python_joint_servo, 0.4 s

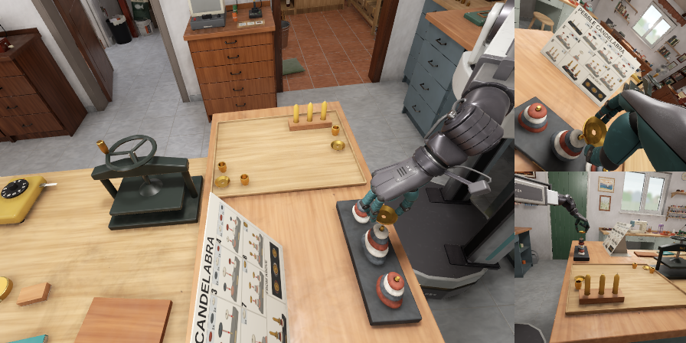R joints -59 89 63 -28 -63 51, 437 509 992, 1 0 -100, 97 25 1, 46, tips 15 15 122, 24 76 123, 6 75 123, -8 28 64, -17 31 56. Torso joints 697. Base. Camera 612 905 1532, 17 -67 -72, -98 -15 -9
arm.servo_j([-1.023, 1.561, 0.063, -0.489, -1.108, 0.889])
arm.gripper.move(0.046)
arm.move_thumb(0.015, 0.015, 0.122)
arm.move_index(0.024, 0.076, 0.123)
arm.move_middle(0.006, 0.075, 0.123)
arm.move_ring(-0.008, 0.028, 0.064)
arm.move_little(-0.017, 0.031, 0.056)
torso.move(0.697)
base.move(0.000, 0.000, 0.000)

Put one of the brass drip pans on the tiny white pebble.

arm.servo_j([-1.046, 1.526, 0.070, -0.521, -1.115, 0.985])
arm.gripper.move(0.031)
arm.move_thumb(0.016, 0.033, 0.118)
arm.move_index(0.022, 0.065, 0.122)
arm.move_middle(0.006, 0.065, 0.121)
arm.move_ring(-0.008, 0.028, 0.063)
arm.move_little(-0.017, 0.031, 0.057)
